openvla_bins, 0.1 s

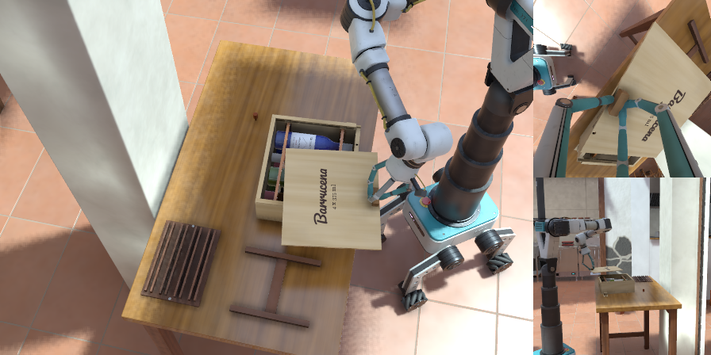R 288 49 1651, -33 46 82, -94 -21 -25, 9, tips 0 -24 197, 3 3 199, -3 3 199. Base. Camera 1611, -3 -52 -85

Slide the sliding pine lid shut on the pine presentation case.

147 121 132 128 130 133 95 128 128 128 128 128 128 128 128 128 128 128 128
